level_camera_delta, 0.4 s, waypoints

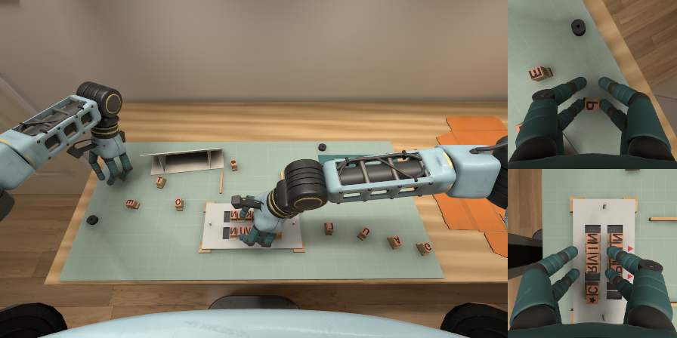R -7 549 189, -42 91 0, -2 0 100, 37, tips 19 -27 131, 19 27 131, -19 27 131, -19 -27 131. L -397 573 343, -21 90 -38, -87 0 49, 15, tips 19 16 131, 19 -15 131, -19 -18 132, -19 18 132. Base. Head 0 57. Camera 1429, 0 84 54, 100 0 0

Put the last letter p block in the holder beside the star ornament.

R553492494500449500500t500500500i500500500m500500500r500500500 L547462487502477500501t500500500i500499500m500504499r500497499 B500500500 E501500
